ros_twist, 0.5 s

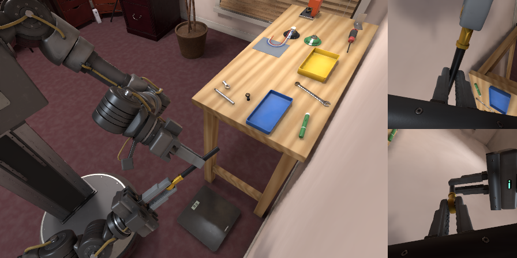R 551 206 190, 34 88 34, -65 -4 76, 12. L 576 284 226, 72 29 -62, -68 48 -56, 11. Camera 747 85 683, -40 46 -79, 79 61 -5

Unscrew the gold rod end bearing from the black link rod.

right_twist: {linear: {x: 0.002, y: 0.000, z: 0.002}, angular: {x: -0.37, y: -0.95, z: -0.36}}
right_gripper: {position: 0.000}
left_twist: {linear: {x: 0.000, y: 0.000, z: 0.000}, angular: {x: 0.00, y: 0.00, z: 0.00}}
left_gripper: {position: 0.000}
